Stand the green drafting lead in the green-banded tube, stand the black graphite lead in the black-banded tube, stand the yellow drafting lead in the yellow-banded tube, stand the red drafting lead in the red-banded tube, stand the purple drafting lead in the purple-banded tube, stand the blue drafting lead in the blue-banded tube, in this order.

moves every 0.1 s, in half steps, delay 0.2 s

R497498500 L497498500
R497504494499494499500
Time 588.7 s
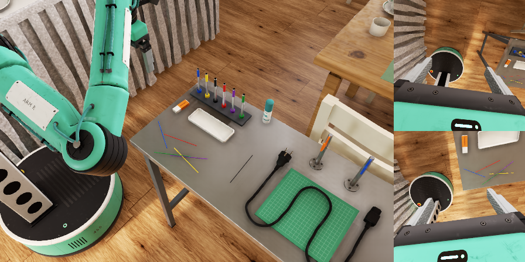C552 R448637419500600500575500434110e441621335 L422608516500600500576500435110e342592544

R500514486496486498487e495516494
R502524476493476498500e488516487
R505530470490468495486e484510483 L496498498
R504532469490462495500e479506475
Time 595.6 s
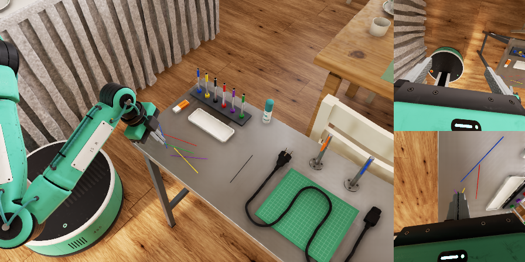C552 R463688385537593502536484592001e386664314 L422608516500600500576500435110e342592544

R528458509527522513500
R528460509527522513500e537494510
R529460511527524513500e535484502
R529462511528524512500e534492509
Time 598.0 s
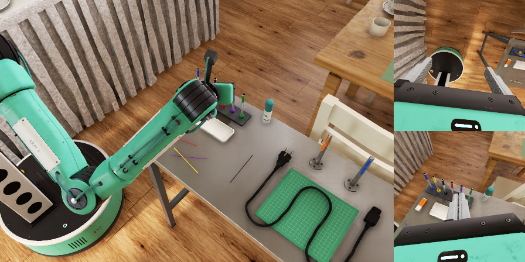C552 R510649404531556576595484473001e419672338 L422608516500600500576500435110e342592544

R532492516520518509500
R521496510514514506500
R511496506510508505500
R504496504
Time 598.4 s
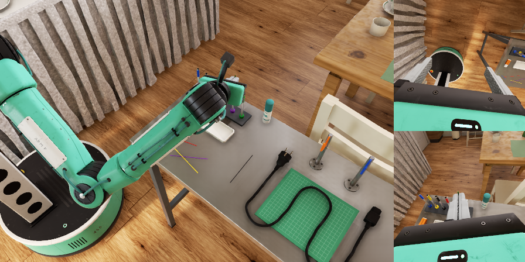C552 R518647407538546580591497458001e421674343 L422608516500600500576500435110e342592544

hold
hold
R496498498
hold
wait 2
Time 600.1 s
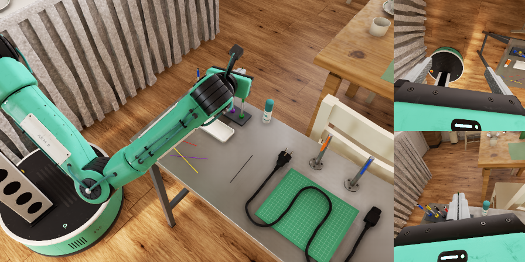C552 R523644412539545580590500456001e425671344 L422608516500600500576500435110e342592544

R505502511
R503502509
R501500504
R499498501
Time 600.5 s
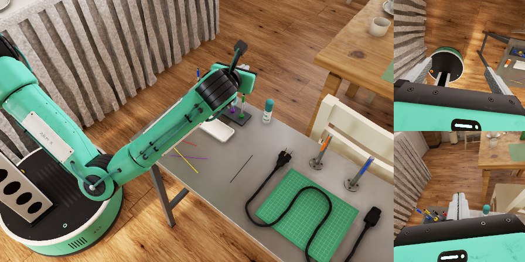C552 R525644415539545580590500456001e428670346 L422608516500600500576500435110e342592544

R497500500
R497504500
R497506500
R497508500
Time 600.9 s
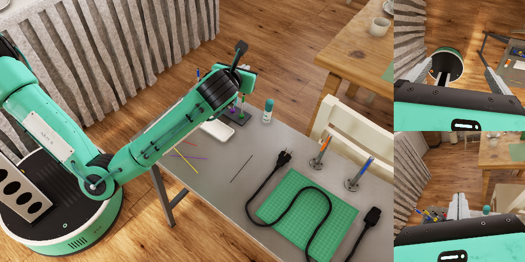C552 R525645416540545580590500456001e428670346 L422608516500600500576500435110e342592544

R497516500
R497528500
R497544500
R497556500
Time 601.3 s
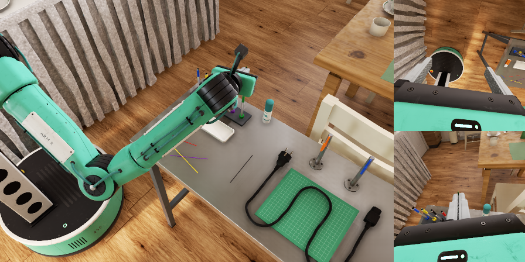C552 R525648416540545580590500456001e427671346 L422608516500600500576500435110e342592544

R496564501
R496564501
R497556500
R497546500
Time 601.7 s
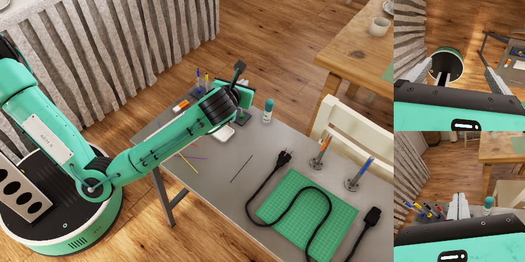C552 R525661416539545580590500456001e423676348 L422608516500600500576500435110e342592544

R497530500
R497518500500500500516
hold
hold
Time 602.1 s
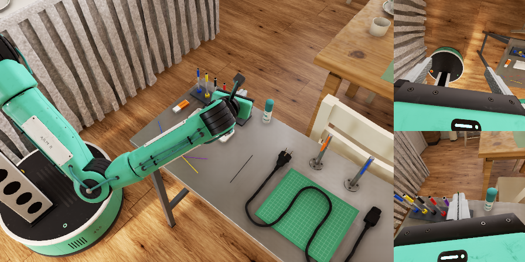C552 R525670416539545580590500456001e420681349 L422608516500600500576500435110e342592544

hold
hold
hold
hold
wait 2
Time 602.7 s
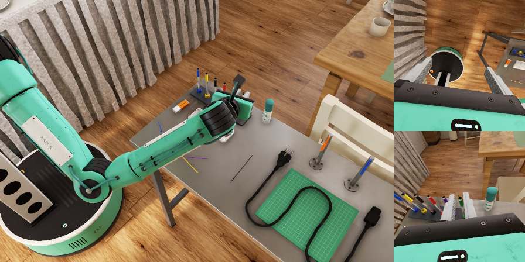C552 R526671416539545580590500456017e419681350 L422608516500600500576500435110e342592544

R497496500
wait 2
R494484497503504503500
R492472491507508510500
R490466490511514517500
R490468490515518524500
R489474486518522527500
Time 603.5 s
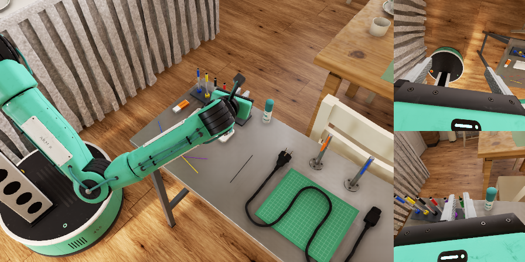C552 R525668415540544580588504454017e419681349 L422608516500600500576500435110e342592544

R488486478519522529500
R488496473518522527500
R489502471518520527500
R491504473518520527500
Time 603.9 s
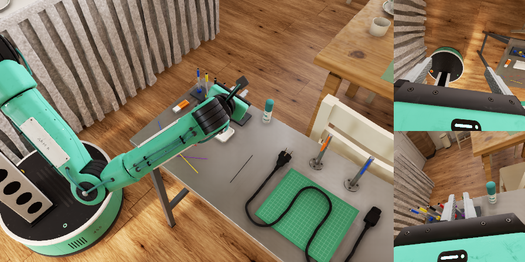C552 R523663412544542579578526443017e417682348 L422608516500600500576500435110e342592544

R489504474519520529500
R488506473519522529500
R489508471518522527500
R491508473518522527500
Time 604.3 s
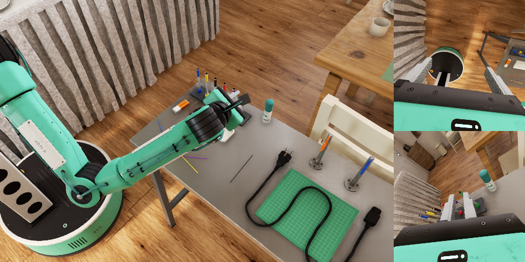C552 R522665406547541578561549437017e413685348 L422608516500600500576500435110e342592544

R492508474518520527500
R491508476518520527500
R492510474518520527500
R492510474518522527500
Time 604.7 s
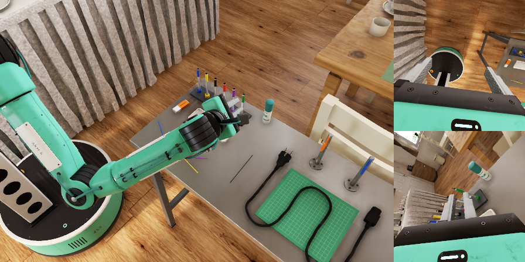C552 R520667401551541576539568437017e409687348 L422608516500600500576500435110e342592544

R492508474516522529500
R492508474518522527500
R492510474518520527500
R494510473518520527500
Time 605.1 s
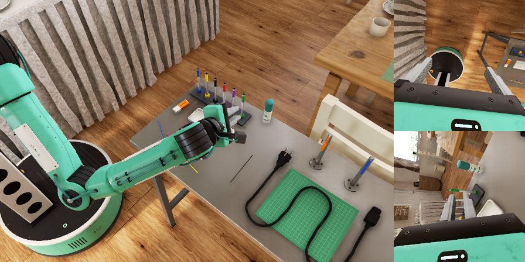C552 R519669395554542573514581443017e406690348 L422608516500600500576500435110e342592544

R494510473518520527500
R492510474518522527500
R492510474518522527500
R494510476516522529500
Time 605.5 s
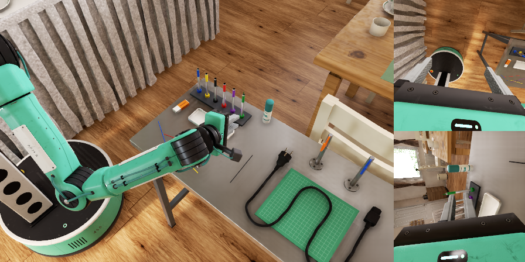C552 R518672390556544570488588454017e403691348 L422608516500600500576500435110e342592544

R495510474518520530500
R495510474518520527500
R495512474518522527500
R495512474518522527500
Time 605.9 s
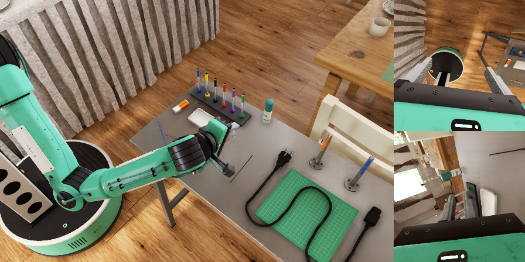C552 R517675384557547567463588470017e402692349 L422608516500600500576500435110e342592544

R494510473518522527500
R495512474518520527500
R495514474518520527500
R497512473518522527500
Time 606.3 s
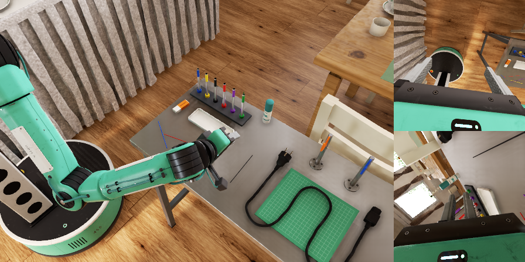C552 R516678379558550564443581489017e401693349 L422608516500600500576500435110e342592544

R497512473518522527500
R495514474516520529500
R495516474516520529500
R497514473518522527500
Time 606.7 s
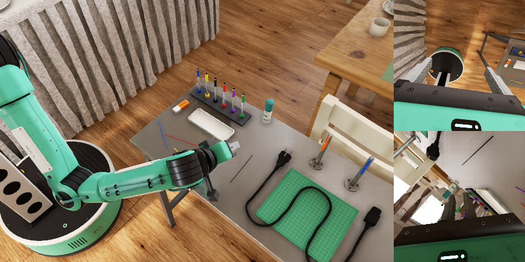C552 R516681373558553562427568509017e400693350 L422608516500600500576500435110e342592544

R498516474518522527500
R496516476518522527500
R496516476518520527500
R495518474519520529500
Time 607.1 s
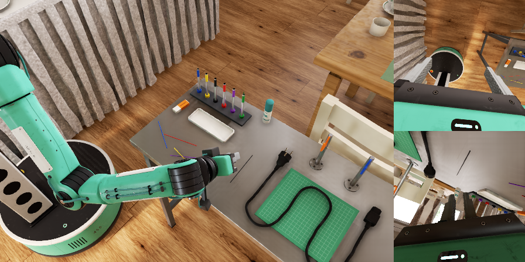C552 R516685368556557561418549529017e401693350 L422608516500600500576500435110e342592544

R496518476516522529500
R498520477516522529500e506494495
R499520479518520527500
R498520483516518523500
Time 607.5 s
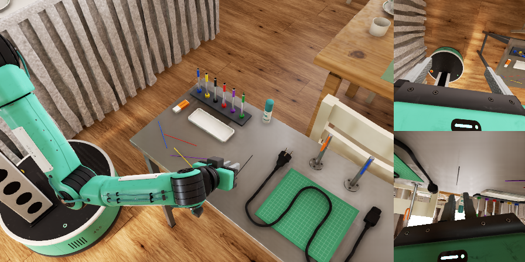C552 R515689362553560560416527547017e402693350 L422608516500600500576500435110e342592544

R498516486512516519500
R497510491508512514500
R497506497505508509500
hold
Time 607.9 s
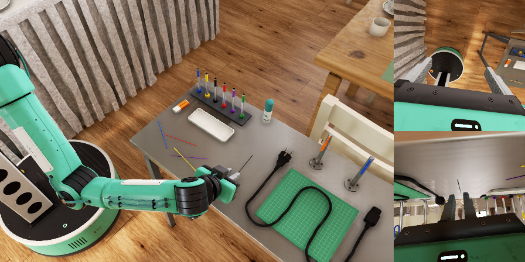C552 R515694359550562560420506560017e403692350 L422608516500600500576500435110e342592544

R497500500501500501500
hold
hold
R497510500499500501500
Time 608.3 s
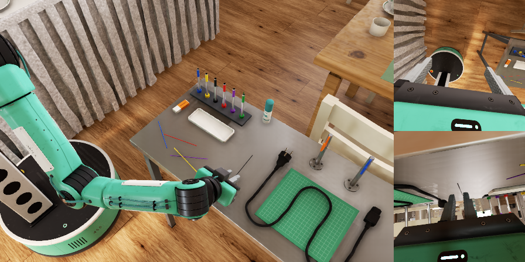C552 R515695358549562561422501563017e403693351 L422608516500600500576500435110e342592544

R496522501
R496524501
R497516500499500499500
R497506500
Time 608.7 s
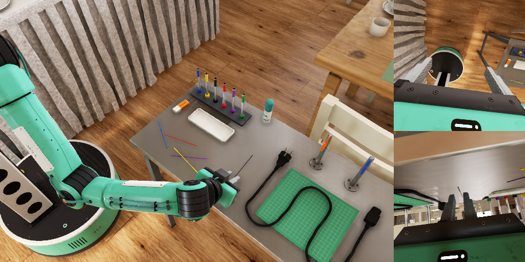C552 R515698358549563560422500563017e403693351 L422608516500600500576500435110e342592544

hold
hold
R497502500500500500483
hold
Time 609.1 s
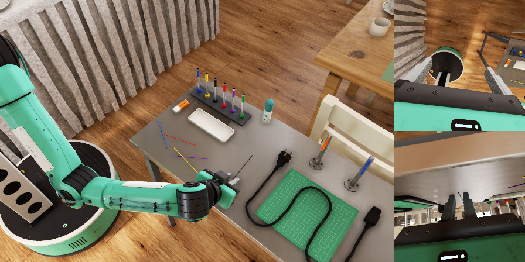C552 R515700358549563560422501563016e402694351 L422608516500600500576500435110e342592544

hold
hold
hold
hold
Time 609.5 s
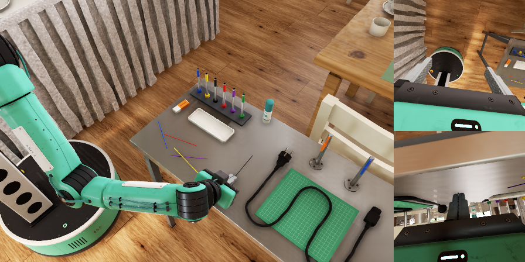C552 R515700359549563560422501563001e402694351 L421608516500600500576500435110e342592544

R499488501496498501500
R497472506493496501500
R497450514486492500500
R494438522479488501500
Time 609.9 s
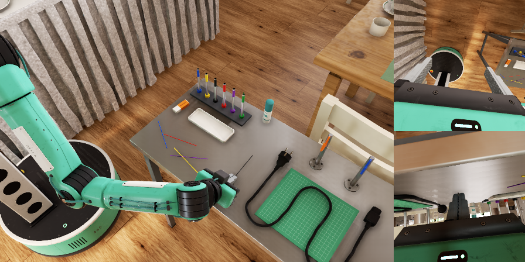C552 R515699359548564560421501562001e402693351 L422608516500600500576500435110e342592544

R492434532473484501500
R490438537470482501500
R490442539469480502500
R490444542467480501500
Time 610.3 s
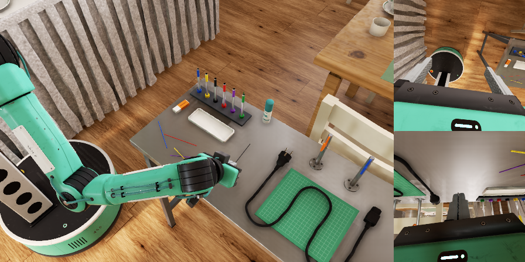C552 R514687364543574553416510553001e406688347 L422608516500600500576500435110e342592544

R490446545467480501500
R490448548469480502500
R490448551469480502500e546440479
R490450551469480502500e547436480
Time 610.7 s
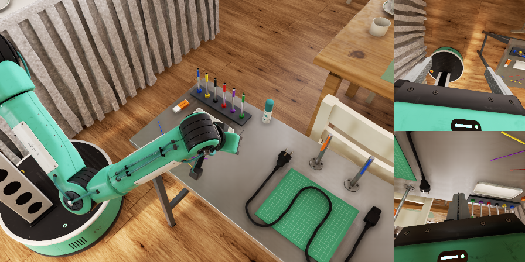C552 R513676373535585539409521537001e413680341 L422608516500600500576500435110e342592544

R489452549467480501500e547426477
R489454552467480501500e548408469
R487456553469480502500e550398475
R489456555470480501500
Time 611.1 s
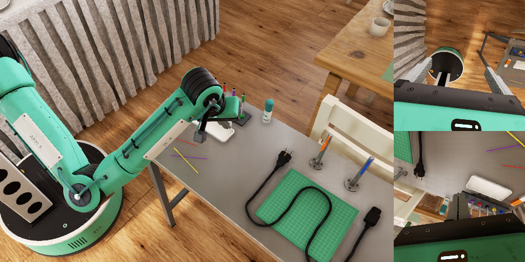C552 R511666384530593522405526518001e423666336 L422608516500600500576500435110e342592544

R489458555470480501500
R487460556469480502500
R489464555470482501500
R489466549473484501500
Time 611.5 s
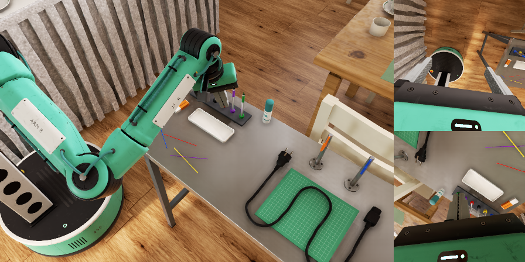C552 R509658396527596503404527498001e433646333 L422608516500600500576500435110e342592544

R489468544474484502500e529294519
R489468541474484502500e522294540
R486470549473484501500e522334567
R487470556473482501500
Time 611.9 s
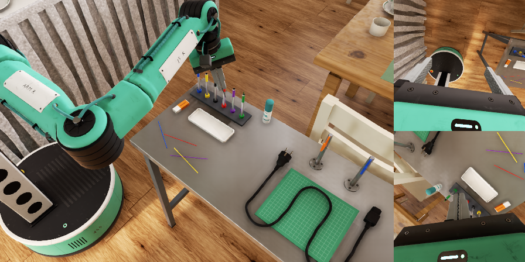C552 R508651406526595486405524481001e441611335 L422608516500600500576500435110e342592544

R490472562472480502500
R490472562469480502500
R487474562469480502500
R487478562469480502500
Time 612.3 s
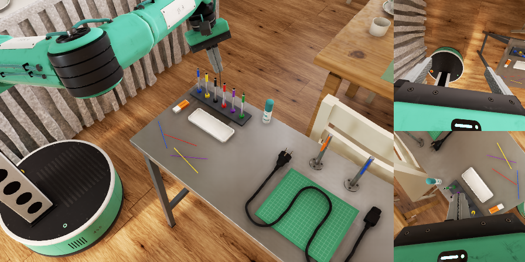C552 R506645419528591469408517464001e446581352 L422608516500600500576500435110e342592544

R488484561470482501500
R490488553473484501500
R490492542479486501500
R492496529486490500500
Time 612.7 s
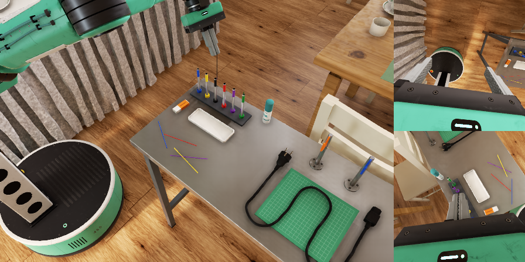C552 R504642433533582453414505449001e449568375 L422608516500600500576500435110e342592544

R494498517493494498500
R497496506497498500500
hold
hold
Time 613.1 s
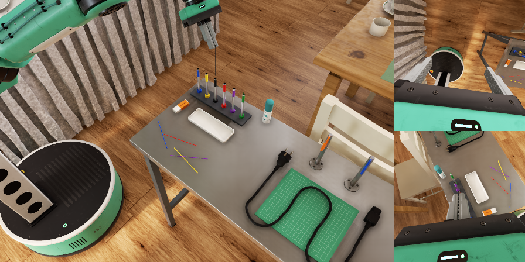C552 R503642438536577448417500444001e449564386 L422608516500600500576500435110e342592544

hold
R494508500501500499500
R494516500
R496520498
R497518500
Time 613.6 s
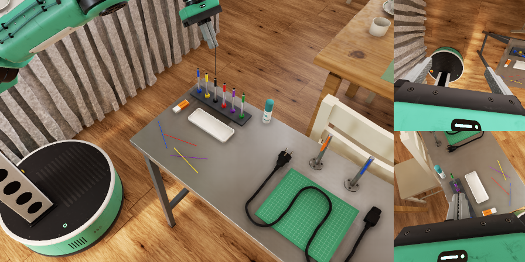C552 R503642439536578448417500444001e449564387 L422608516500600500576500435110e342592544

R497522500
R497530500
R497546500
R497558500
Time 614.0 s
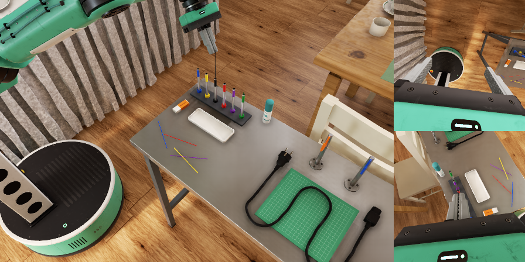C552 R503647439536578448417501444001e450566387 L422608516500600500576500435110e342592544

R497568500
R496568498
R497560497
R496548498
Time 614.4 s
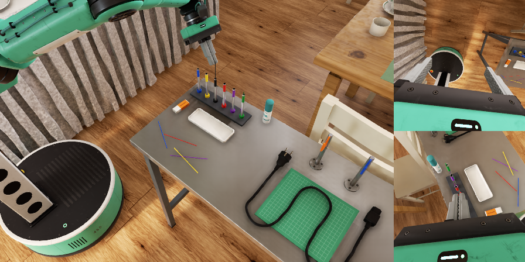C552 R503660439536578448417500444001e453571391 L422608516500600500576500435110e342592544

R497532500
R497518500500500500516
hold
hold
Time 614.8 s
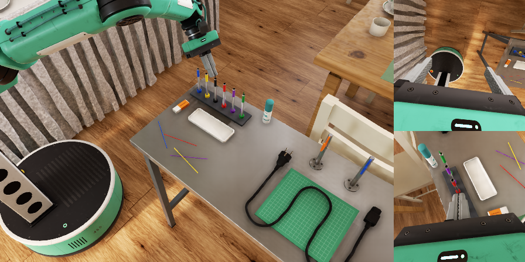C552 R503671439536578448417500444001e455575394 L422608516500600500576500435110e342592544

hold
hold
hold
R493480504506500503500
R490462507513500507500
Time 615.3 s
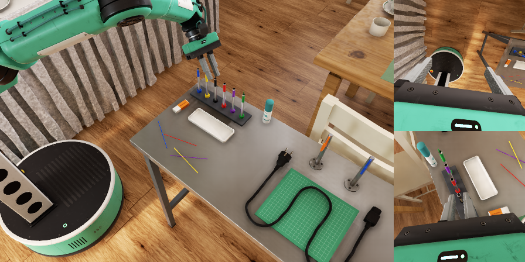C552 R503672439536578448417500444017e455576395 L422608516500600500576500435110e342592544

R485458492519500515500
R481470474525498520500
R480490453529498522500
R480506439529498522500
